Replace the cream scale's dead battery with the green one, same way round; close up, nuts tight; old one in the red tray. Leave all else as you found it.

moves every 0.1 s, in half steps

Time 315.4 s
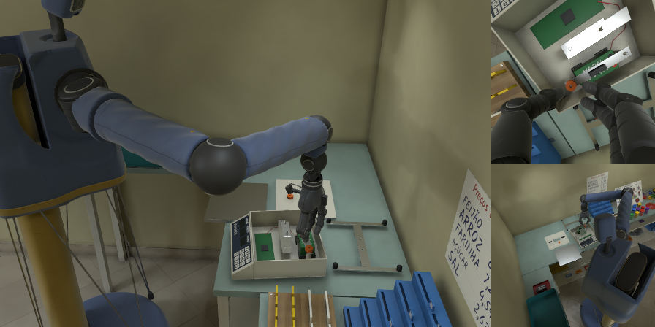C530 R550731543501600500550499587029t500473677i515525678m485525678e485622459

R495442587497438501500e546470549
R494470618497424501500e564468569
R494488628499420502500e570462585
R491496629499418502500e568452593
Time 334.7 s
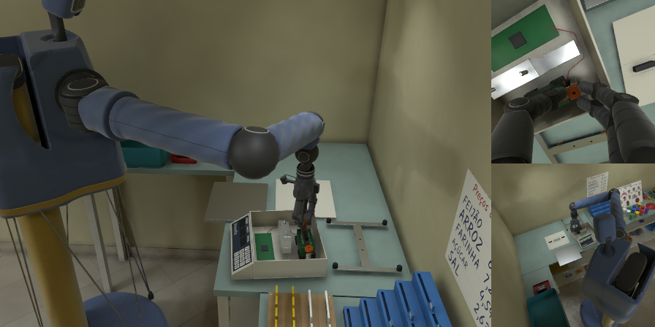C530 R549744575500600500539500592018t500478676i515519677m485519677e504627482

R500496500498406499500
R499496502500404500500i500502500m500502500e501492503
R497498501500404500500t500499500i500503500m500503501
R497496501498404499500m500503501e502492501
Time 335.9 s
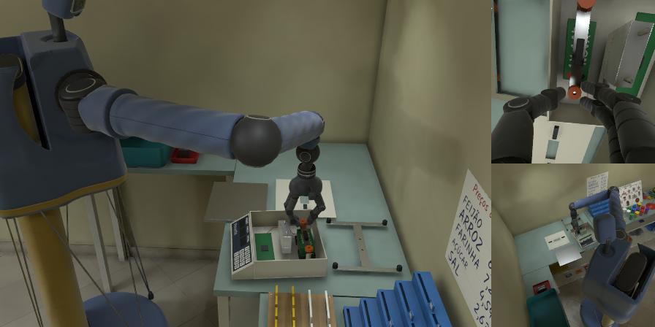C530 R550744575500600500402500482025t500476677i515523678m485523678e505621484

R497494503499400497500
R496496500498398499500e504488506
R497496503498400499500
R497496503500400500500
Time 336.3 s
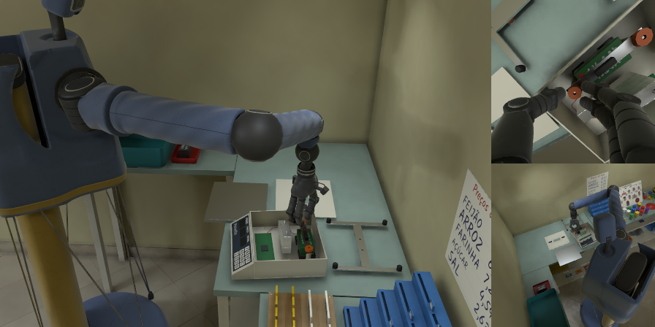C530 R550744575500600500439500421025t500476677i515523678m485523678e505618485

R495500502500400500500e502494505
R497496501500400500500
R497496503500400500500
R496496500498400499500e502490505
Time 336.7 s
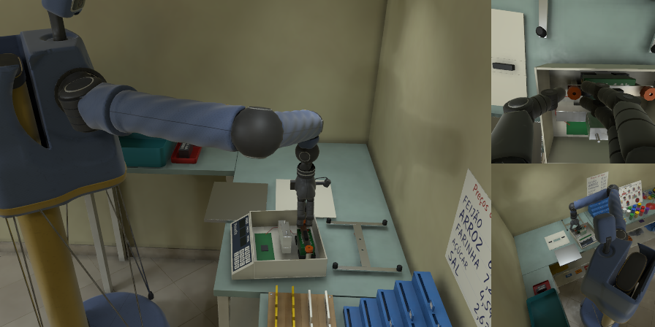C530 R549744575500600500509500400025t500476677i515523678m485523678e506616486

R496498500498400499500
R496500500500400500500e502492505
R496502500500418500500
R497498501501456498500
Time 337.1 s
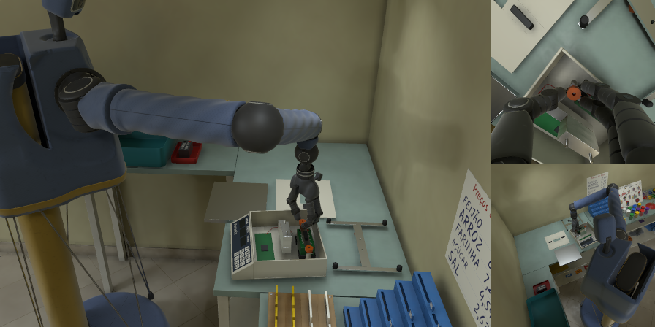C530 R549745575500600500566500425025t500476677i515523678m485523678e506613487

hold
R498496499500500500500
hold
Rt500502500i500499500m500499500
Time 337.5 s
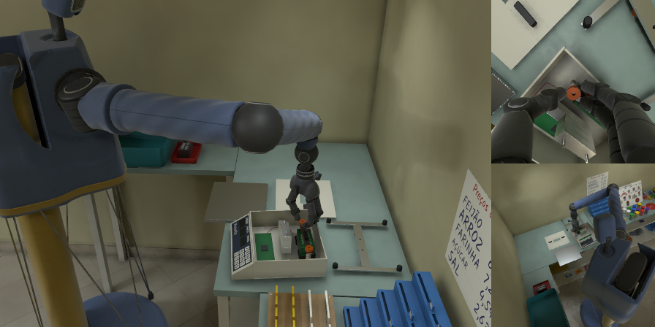C530 R549745575500600500567500426024t500476677i515523678m485523678e506613487

R497498501500504500500t500505499i500496499m500496499
R497498501500506500500t500503500i500497500m500497500
R497496501500508500500t500503499i500498499m500498499
R498496499500510500500t500506498i500496499m500496499
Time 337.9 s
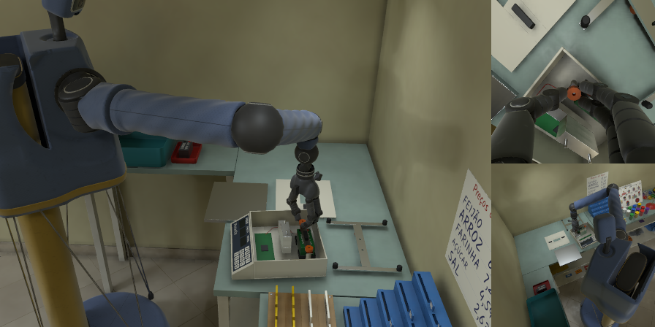C530 R549745575500600500564500423018t500479677i515520678m485520678e506614487

R498496499500512500500t500511495i500493497m500493497
R499496502500516500500t500511496i500493498m500493498
R500496500500522500500t500511496i500494498m500494498
R500496500500540500500e501502503
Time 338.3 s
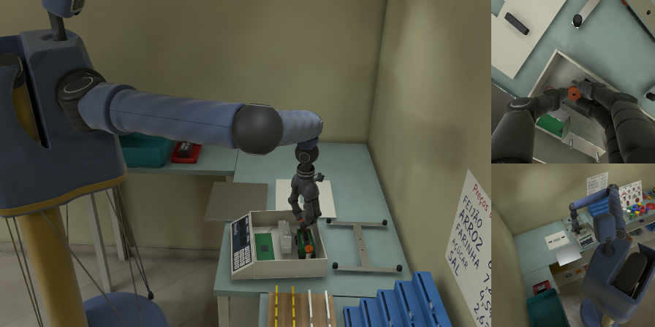C530 R549745575499600500552501415013t500480676i515516676m485516677e506614486

R500496500500568500500t500511496
R500496500498590499500
R500496500500598500500e501516498
R500496500500600500500
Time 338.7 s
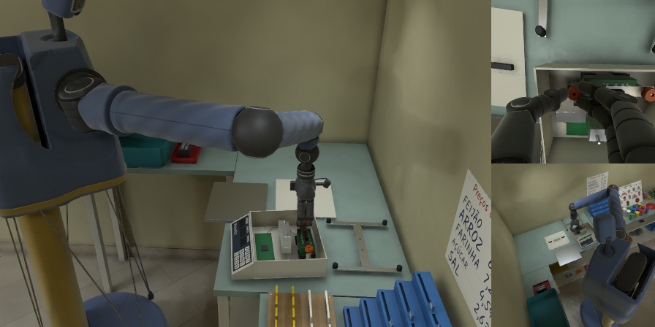C530 R550745575499600500491500400013t500481676i515516676m485517677e506616486

R500496500500600500500m500494498
R498498499500598500500e499512497
R498496499500598500500
R498496499500600500500
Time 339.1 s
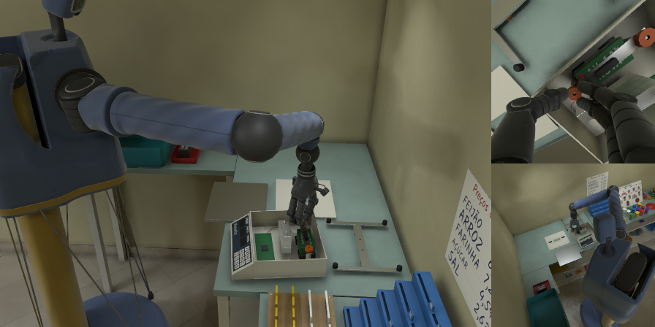C530 R550745575499600500427500431013t500481676i515516676m485517677e506618485

R498496499500598500500e499514497
R498496499500598500500
R498496499500598500500
R496496498500598500500e499510497
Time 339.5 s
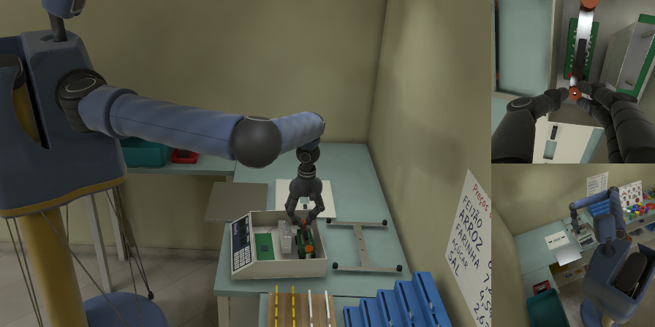C530 R550745575500600500400500497012t500482676i515516677m485517677e505621484

R496496498500598500500
R496496498500598500500
R496496500500598500500
R496498500500596500500e499510497
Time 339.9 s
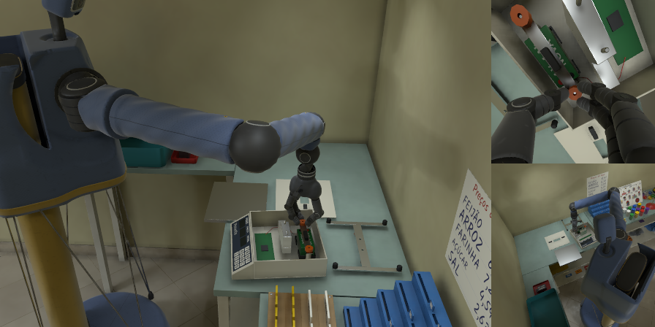C530 R550745574500600500423500563012t500482676i515516677m485517677e504623483

R496496500500598500500
R497496501500598500500
R497498501500598500500e499510497
R497496503500600500500
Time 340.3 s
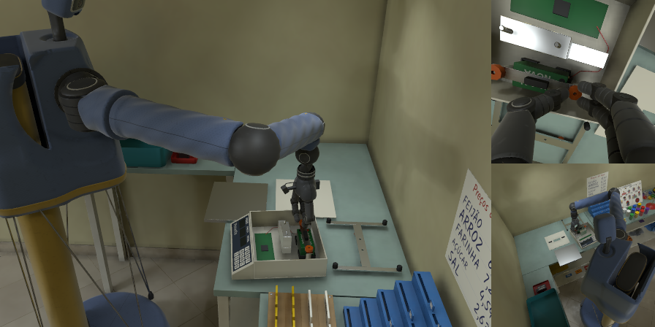C530 R550745574500600500484500599012t500482676i515516677m485517677e504625483

R497496503500600500500
R497496503500598500500e500508500
R497496503500598500500
R497496503501580498500
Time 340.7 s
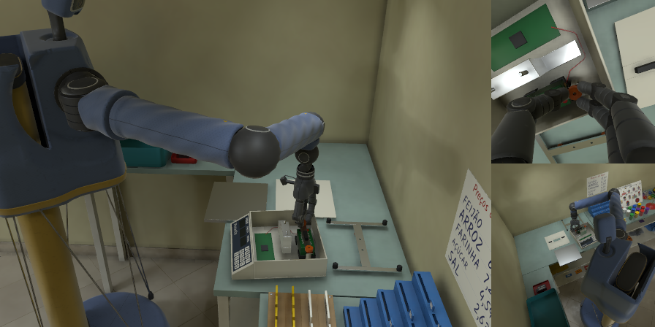C530 R549745574500600500552501585012t500482676i515516677m485517677e504627483

R499496502501542498500
Rm500492498
R499496502500502500500
hold
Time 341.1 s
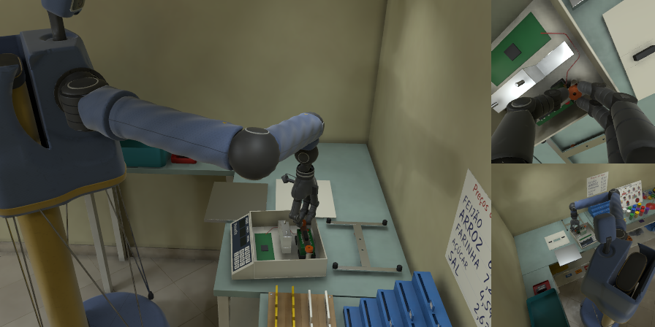C530 R549745575500600500562500579012t500482676i515516677m485517677e504628482

hold
hold
R499496502500496500500t500505498i500497499m500496498
R499496502500494500500t500501500i500499500m500499500
R499494502500492500500t500499500i500501500m500501500
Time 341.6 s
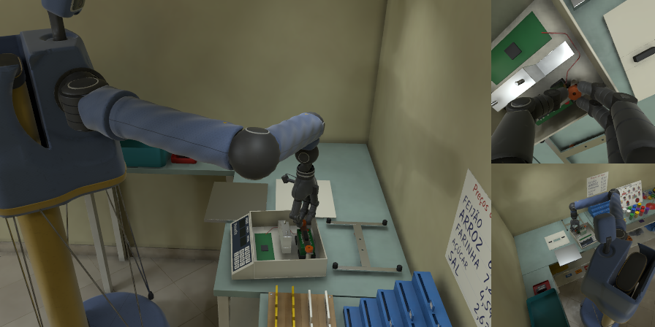C530 R549745575499600500560501580014t500480676i515516677m485517677e504628482

R499492502501486498500t500498500i500503500m500503500
R500492500501456498500t500498500i500504500m500504500
R498494499500424500500i500503500m500503500e500490500
R498496499498406499500i500501500
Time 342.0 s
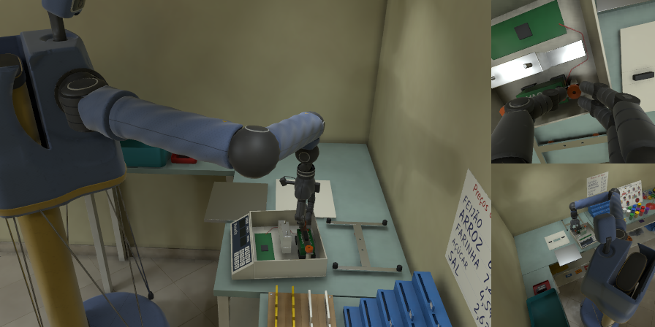C530 R549744574500600500524500597019t500478676i515520677m485520678e504626482

R499496502498404499500t500499500i500501501m500502501
R497496501500402500500t500498500i500502501m500502500e502490505
R497498501500402500500m500502500
R499496502500402500500i500502500
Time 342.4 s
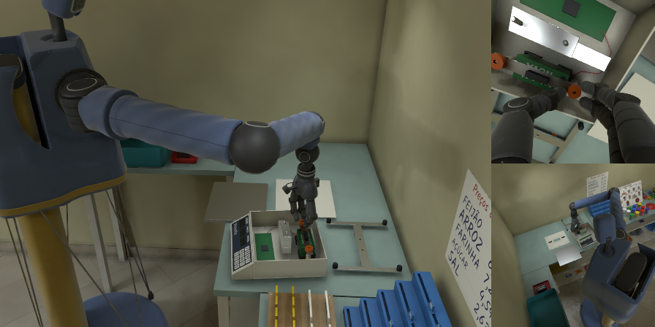C530 R550744575500600500455500589023t500476676i515521678m485522678e504624483

R499498502498400499500t500499500
R499498502498400499500i500501500e504492506
R497498503500400500500
R498494504500400500500
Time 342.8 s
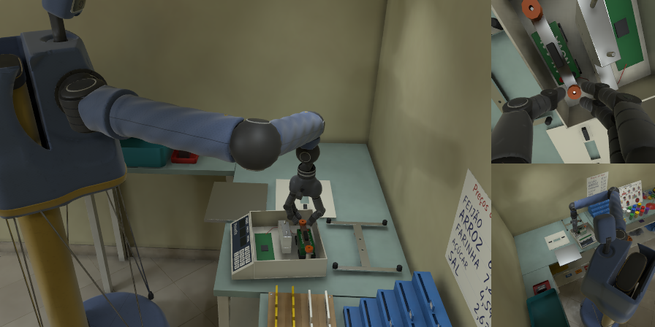C530 R550744575499600500407499536024t500476676i515523678m485522678e505622484

R497496501498398499500e504492506
R498496504498398499500
R498496504500400500500e502486505
R497498501500402500500
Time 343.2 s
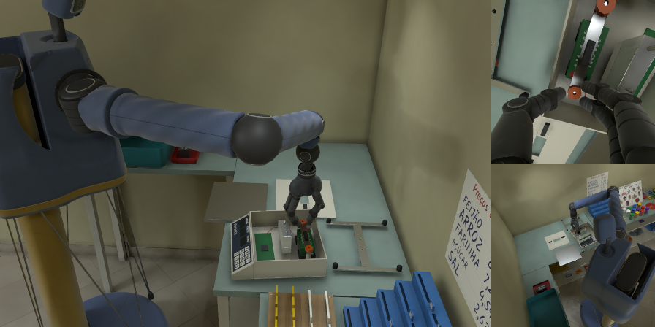C530 R550745575500600500407500463024t500476676i515523678m485522678e505620485

R497496503501402498500
R495494502500400500500e503490503
R496496500500400500500
R497496503500400500500
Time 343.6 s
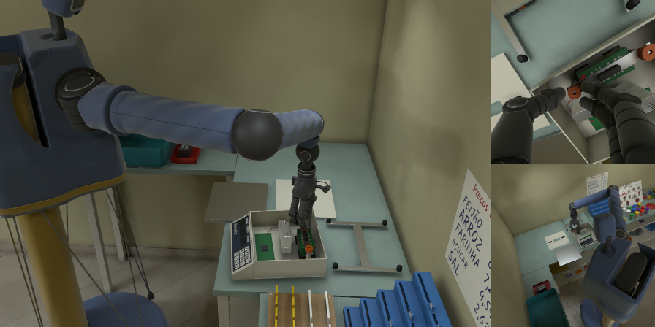C530 R550744575500600500456500410024t500476676i515523678m485522678e506617485

R495500502500400500500e502496505
R497496503501400498500
R496496500501400498500e500488504
R496498500498400499500
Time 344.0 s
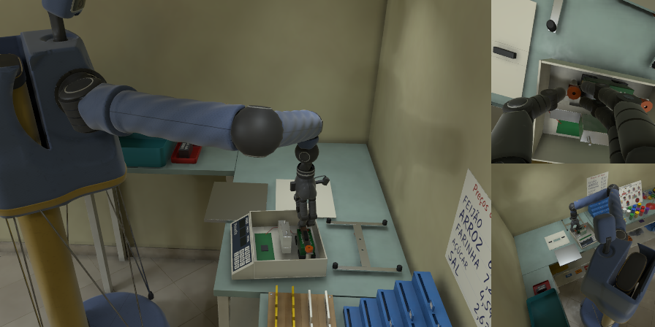C530 R549744575500600500527500404024t500476676i515523678m485522678e505615486

R497500501498402499500
R497500501500426500500
R498498499500464500500
hold
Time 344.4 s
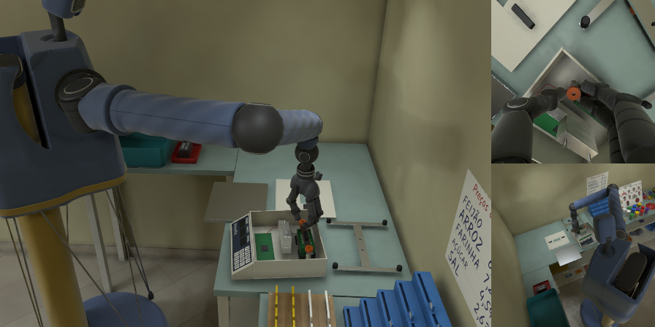C530 R549745575500600500565500424024t500476676i515523678m485522678e506614487

hold
hold
R496498500500504500500t500505500i500496500m500496500
R496498500500506500500
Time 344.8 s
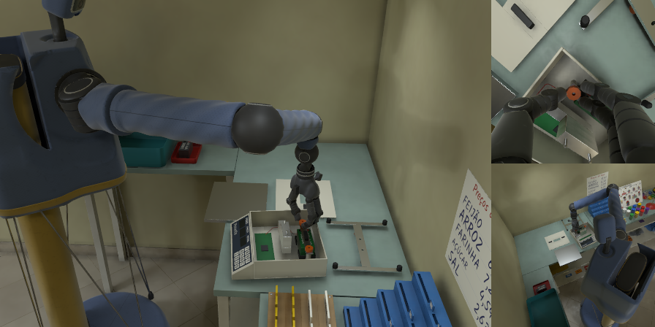C530 R549745575500600500564500423021t500478677i515521678m485521678e506614487

R497498501500506500500i500496500m500496500
R497496501500508500500t500501499i500501500m500501500
R498496499500512500500t500504498i500498499m500498499
R500498500500514500500t500509496i500495498m500495498e500498500
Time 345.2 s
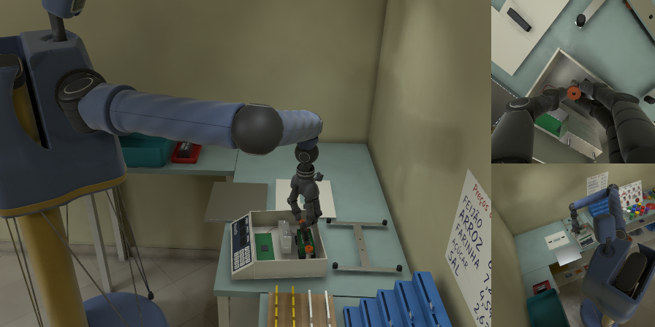C530 R549745575499600500558500419018t500479676i515519677m485519677e506614486

R499498502501520498500t500511496i500493498m500493498
R499496502501530498500t500511496m500494498
R500496500500556500500m500494498
R500496500500582500500i500494498m500493498
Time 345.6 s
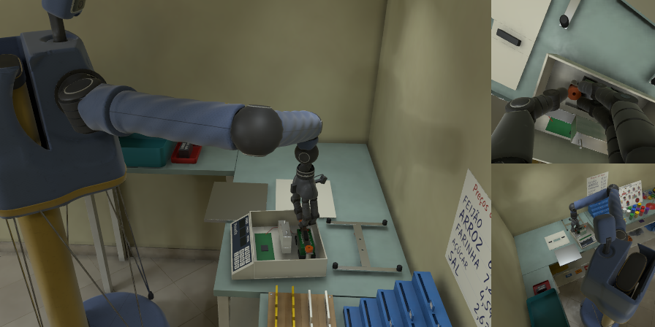C530 R549745575500600500531500405015t500480676i515517677m485517677e506615486

R500496500500596500500t500511496e501514498
R500496500500600500500
R500496500500602500500e502512501
R498498499500602500500
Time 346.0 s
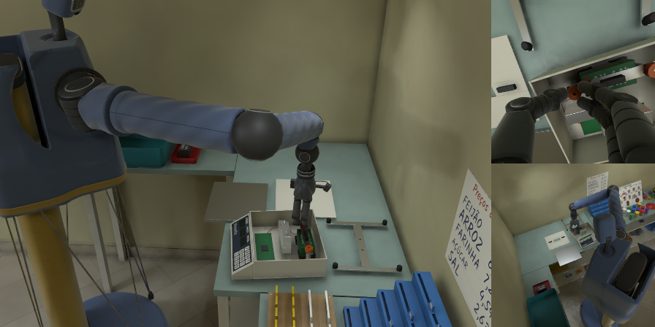C530 R550745575500600500460500409014t500481676i515517677m485518677e506617486

R498498499500602500500
R498496499500602500500e499514497
R498496499500600500500
R498496499500600500500
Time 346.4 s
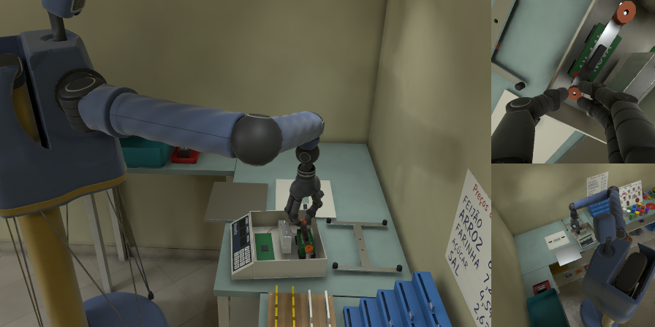C530 R550745575500600500408500461014t500481676i515517677m485518677e505620485

R498498499500598500500e499514497
R498498499500596500500
R496496498500596500500e499506497
R496498498500598500500
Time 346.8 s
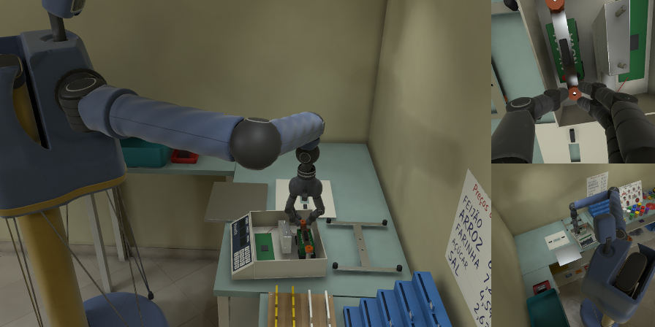C530 R550745575500600500405500530014t500481676i515517677m485518678e505622484

R496498500500598500500
R496498500500596500500t500509497i500494498m500491497
R496498500500596500500e499510497
R497498501500596500500
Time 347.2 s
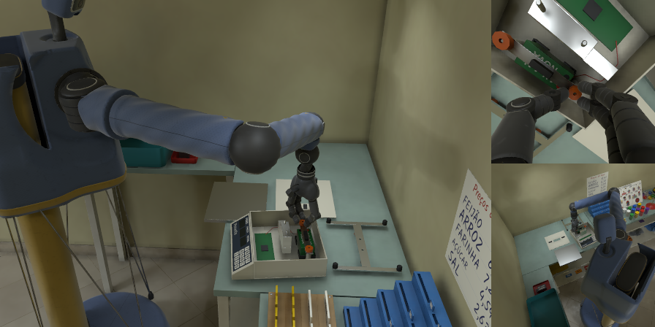C530 R550745574500600500447500585013t500482676i515517677m485518678e504624483

R497496503500598500500
R497498503502596501500
R496498500502596501500
R496498500500596500500m500496499e499504497
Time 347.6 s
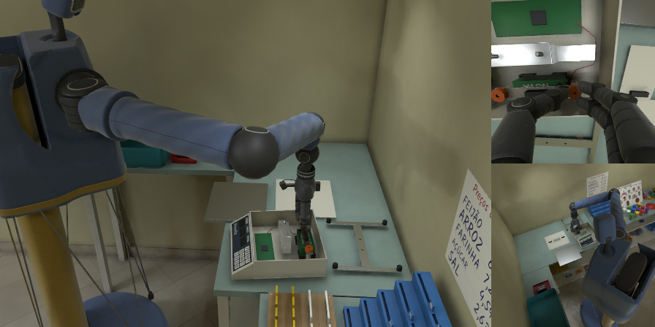C530 R549745574500600500515500599010t500482675i515516677m485515677e504627482

R495500502500598500500t500506498i500497499m500498499
R497498503500582500500t500502500i500499500m500501500
R497498503500546500500
hold
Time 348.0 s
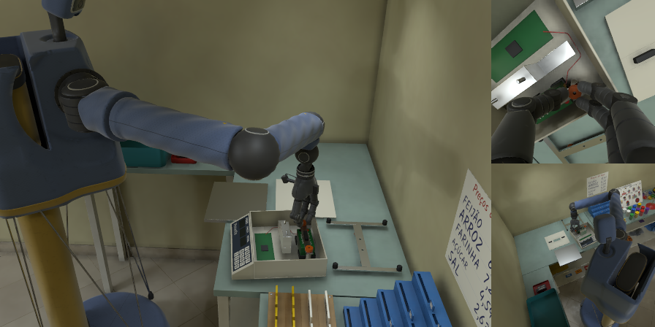C530 R549745574500600500559500581012t500481676i515516677m485516677e504628482

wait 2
Ri500499500m500499500
R497500501501496498500t500501500
R497496501501492498500t500499500i500501500m500501500
R497494501500484500500t500498500i500502500m500502500
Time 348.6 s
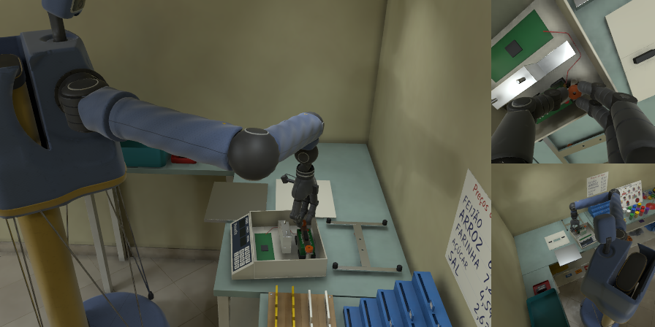C530 R549745574500600500557500582013t500481676i515517677m485516677e504628482

R499494502500454500500t500497500i500503500m500504500e501494503
R499496502500422500500t500497500i500503500
R499496502500408500500e502488501
R498496499498406499500
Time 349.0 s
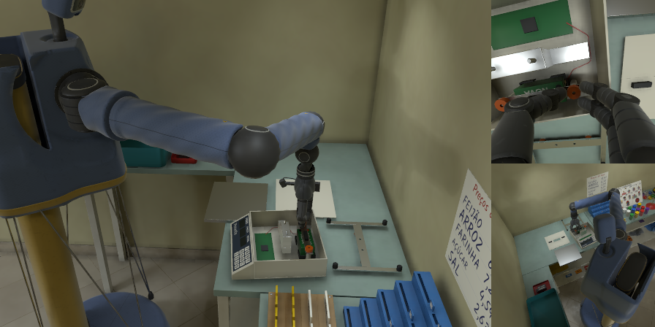C530 R549745575500600500512500599020t500477677i515520677m485520677e504626482

R500494500498404499500t500499500i500502501m500502501
R497498501500402500500t500499500m500502501
R499498502500400500500t500499500i500502501m500502501e501494503
R499498502500400500500t500499500m500502500
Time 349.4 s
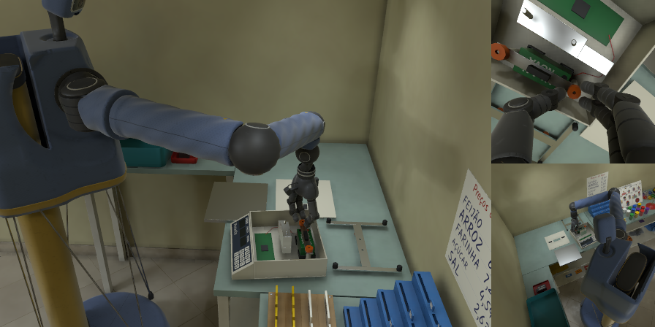C530 R550745574500600500444500583022t500476677i515521678m485521678e504624483

R498494504498400499500e504492506
R498494504499398497500i500501500m500501500
R498496504501400498500e502490505
R497498501500402500500
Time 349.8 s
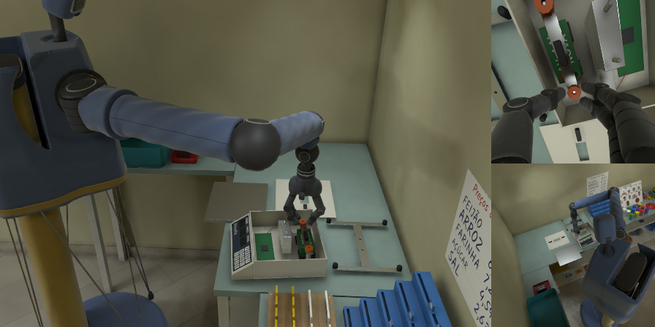C530 R550744575500600500403500523024t500476677i515522678m485523678e505622484

R499496502500402500500
R497498503498400499500e504490506
R497496503498398499500
R497496503500398500500
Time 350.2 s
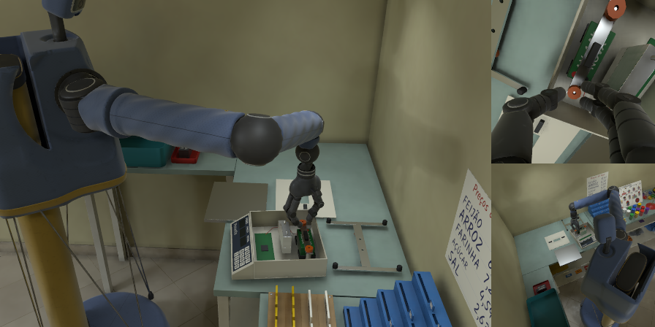C530 R550744575500600500412500452024t500476677i515523678m485523678e505619485

R496498500500400500500e502492505
R496496500500400500500
R497496503500400500500
R495498502500400500500e501492503
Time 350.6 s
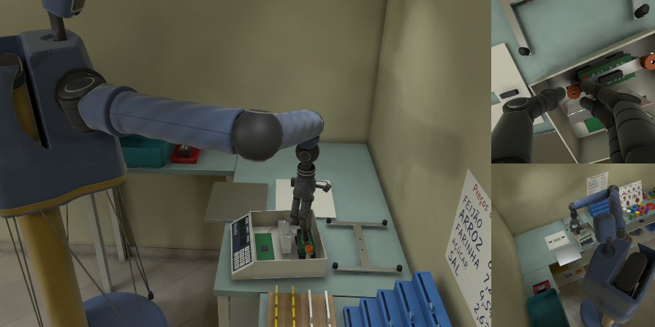C530 R550744575499600500467500406024t500476677i515523678m485523678e506617486

R497496503501400498500
R496496500501400498500
R496498500498400499500e502488505
R496500500498400499500
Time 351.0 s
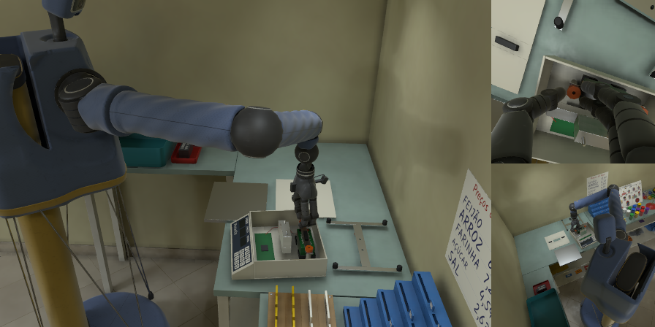C530 R549745575500600500539500408024t500476677i515523678m485523678e506615486

R497500501500426500500
R498500499500466500500
R498498499
hold
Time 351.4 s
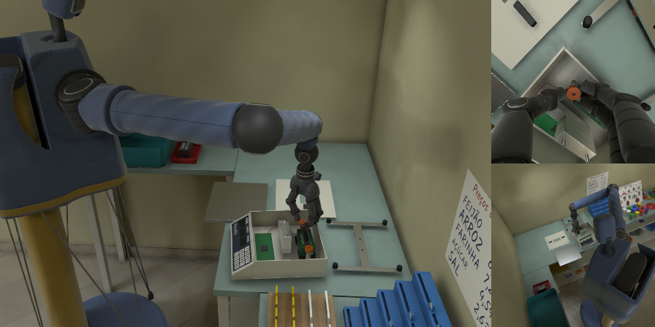C530 R549745575500600500567500426024t500476677i515523678m485523678e506614487

Rt500501500i500499500
Rt500505500i500495500m500496500
R497496501500502500500
R497496501500506500500t500504500i500496500m500496500
R498498499500508500500t500501499i500499499m500501500
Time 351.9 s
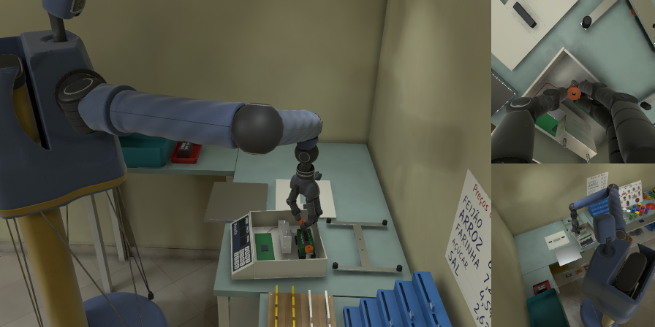C530 R549745575500600500566500425017t500479677i515518678m485519678e506614487

R498498499500510500500t500505498i500498499m500498499
R497496501500514500500t500508496i500495498m500496498
R499496502500518500500t500511496i500494498m500494498
R499496502501524498500t500511496i500493497m500495498
